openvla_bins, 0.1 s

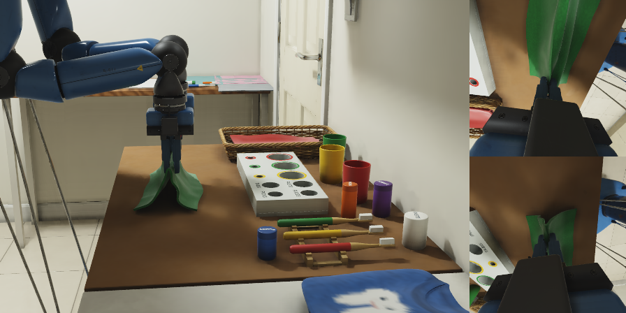R -133 21 1241, 0 96 27, -100 2 -6, 10. L -144 -27 1414, 0 96 27, -100 2 -6, 7. Base. Camera 447, 0 -96 -27

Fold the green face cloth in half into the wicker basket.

128 126 127 128 128 128 17 128 126 127 128 128 128 21 128 128 128
